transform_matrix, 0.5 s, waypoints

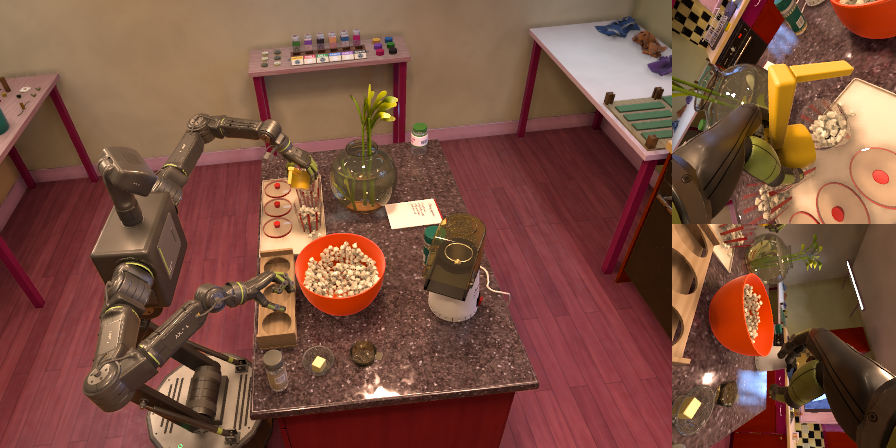R 471 -235 1168, 71 -7 -70, 34 91 25, 42, tips 15 19 124, 24 75 125, 6 76 125, -10 40 66, -21 39 59. L 486 389 1107, -8 13 -99, -98 19 11, 67, tips 17 -6 125, 21 -88 126, 4 -89 125, -13 -90 121, -28 -85 109. Base. Camera 671 -1177 2267, -3 75 -66, 100 -2 -7
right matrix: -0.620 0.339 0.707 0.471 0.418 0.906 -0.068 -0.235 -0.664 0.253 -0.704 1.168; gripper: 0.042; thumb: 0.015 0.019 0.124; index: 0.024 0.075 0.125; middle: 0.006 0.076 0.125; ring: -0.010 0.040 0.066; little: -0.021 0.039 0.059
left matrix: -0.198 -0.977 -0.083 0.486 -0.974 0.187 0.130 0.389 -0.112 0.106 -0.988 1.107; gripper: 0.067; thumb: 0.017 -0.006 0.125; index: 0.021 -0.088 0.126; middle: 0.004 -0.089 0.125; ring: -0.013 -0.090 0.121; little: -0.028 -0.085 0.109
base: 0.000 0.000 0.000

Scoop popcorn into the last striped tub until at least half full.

right matrix: -0.620 0.339 0.707 0.471 0.418 0.906 -0.067 -0.235 -0.663 0.254 -0.704 1.168; thumb: 0.015 0.018 0.124; little: -0.021 0.039 0.060
left matrix: -0.187 -0.977 -0.101 0.487 -0.982 0.184 0.030 0.388 -0.011 0.104 -0.994 1.106; gripper: 0.053; thumb: 0.017 -0.038 0.121; index: 0.021 -0.072 0.125; middle: 0.004 -0.080 0.125; ring: -0.012 -0.085 0.122
